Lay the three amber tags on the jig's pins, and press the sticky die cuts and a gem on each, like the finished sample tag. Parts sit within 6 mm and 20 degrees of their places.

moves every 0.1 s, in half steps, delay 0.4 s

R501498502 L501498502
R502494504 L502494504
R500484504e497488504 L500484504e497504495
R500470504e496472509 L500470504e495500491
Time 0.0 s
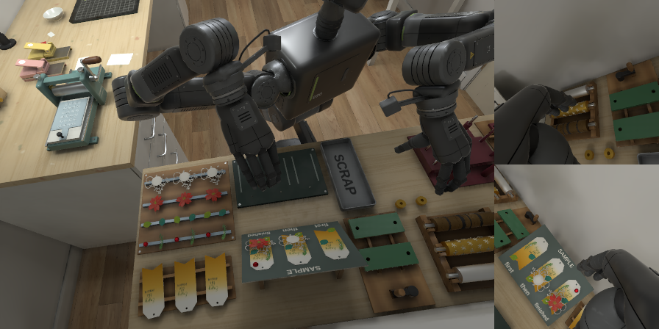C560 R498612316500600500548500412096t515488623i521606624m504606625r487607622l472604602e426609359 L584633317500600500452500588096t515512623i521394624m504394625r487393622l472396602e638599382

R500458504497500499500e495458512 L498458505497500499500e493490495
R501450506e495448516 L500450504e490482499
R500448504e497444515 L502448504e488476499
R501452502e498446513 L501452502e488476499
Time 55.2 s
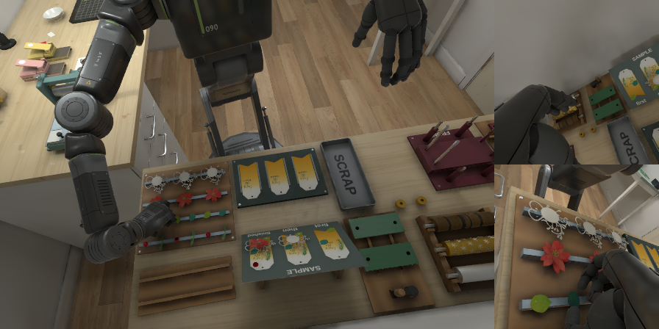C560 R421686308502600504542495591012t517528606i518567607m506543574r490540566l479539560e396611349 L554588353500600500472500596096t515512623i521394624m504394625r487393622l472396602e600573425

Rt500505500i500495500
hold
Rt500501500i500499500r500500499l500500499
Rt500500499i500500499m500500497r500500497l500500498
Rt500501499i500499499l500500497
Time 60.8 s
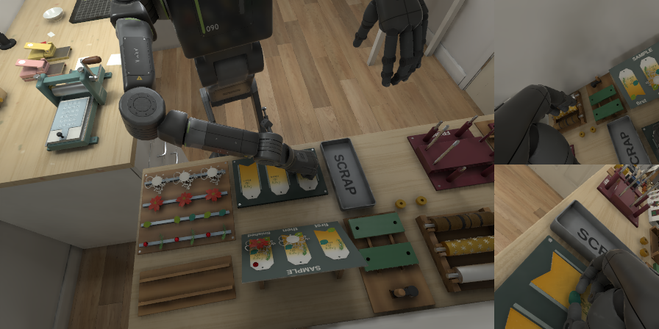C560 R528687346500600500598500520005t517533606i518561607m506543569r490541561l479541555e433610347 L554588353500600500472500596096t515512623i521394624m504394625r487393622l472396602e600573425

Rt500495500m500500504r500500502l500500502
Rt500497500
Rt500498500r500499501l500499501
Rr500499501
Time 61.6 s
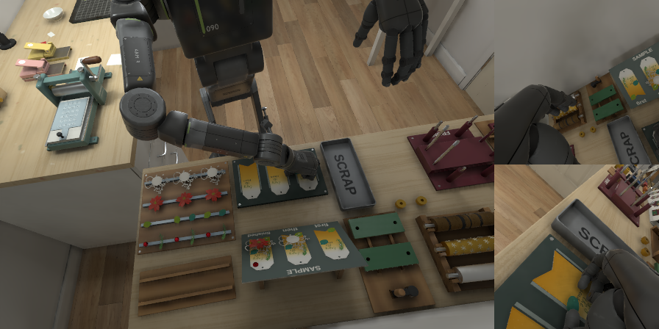C560 R528688346500600500598500520017t517524606i517568607m506543574r490541565l478540559e433610347 L554588353500600500472500596096t515512623i521394624m504394625r487393622l472396602e600573425

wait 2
R499496503502496495500t500501500
R500494504503492489500t499501500e490514503
R500494504504488486500
R502494504503488485500
R502496504504490486500
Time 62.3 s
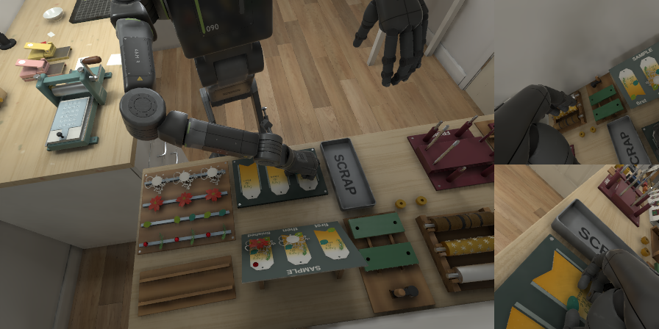C560 R528688346500600500598500520016t517524607i517568607m506543574r490540566l478539559e433610347 L554588353500600500472500596096t515512623i521394624m504394625r487393622l472396602e600573425

R502496504505490488500
R499496503502494492500
hold
Rt501500499
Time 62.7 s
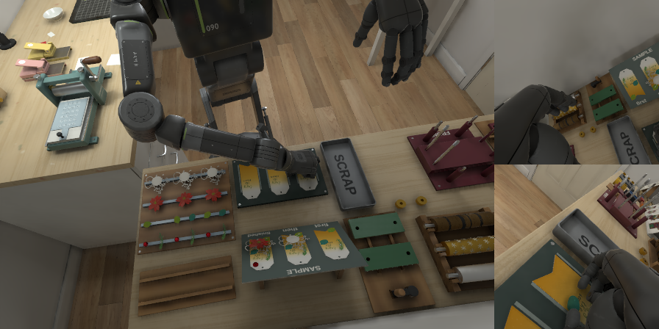C560 R529687347509600503596490527016t516525607i517568607m506543574r490540566l478539559e430615348 L554588353500600500472500596096t515512623i521394624m504394625r487393622l472396602e600573425

R499498503
Rt501500500
hold
hold
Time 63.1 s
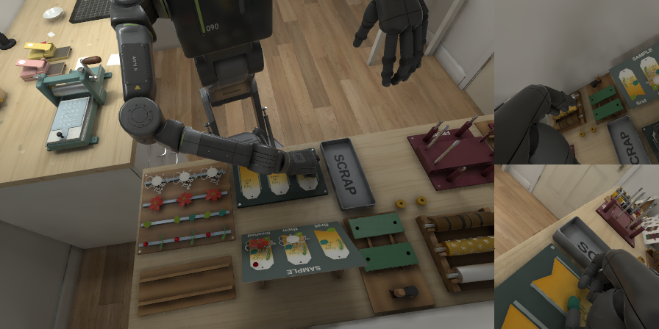C560 R529686347515599505594484531016t516525607i517568607m506543574r490540566l478539559e428619349 L554588353500600500472500596096t515512623i521394624m504394625r487393622l472396602e600573425

hold
R497500499498502508500
R499500498495504516500
R500500500493504520500
